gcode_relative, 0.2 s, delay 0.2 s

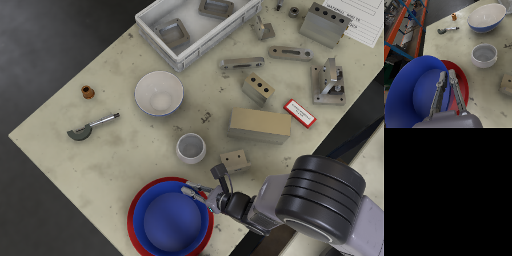R 439 147 1052, 75 24 -62, 16 -97 -18, 4. Camera 331 234 1860, 25 -23 -94, -70 -72 -1

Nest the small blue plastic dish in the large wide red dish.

G91 G1 X0.9 Y0.5 Z-31.0 A-0.4 B-0.4 C0.5 S0.0
